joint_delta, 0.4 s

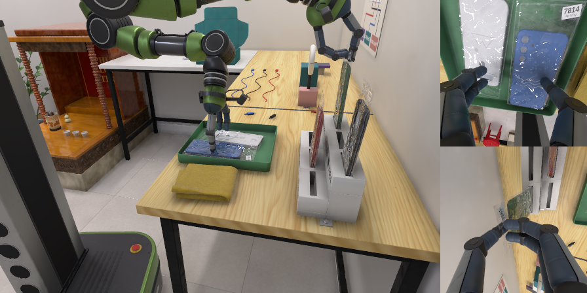R joints -19 43 57 -40 -45 -132, 830 -38 1065, 42 -4 -91, -88 22 -42, 0, tips 0 -15 148, 12 -6 133, -12 -6 133. L joints -20 17 72 33 -86 94, 531 8 848, 3 11 -99, -25 -96 -11, 89, tips 0 55 146, 12 -52 147, -12 -52 147. Torso joints 730. Base. Camera 568 -723 1203, -4 88 -47, 100 2 -4

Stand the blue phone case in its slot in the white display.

R500499502501499499500t500520492i500488491m500489491 L499499512520491507497t500497500i500500500m500500500 B500500500
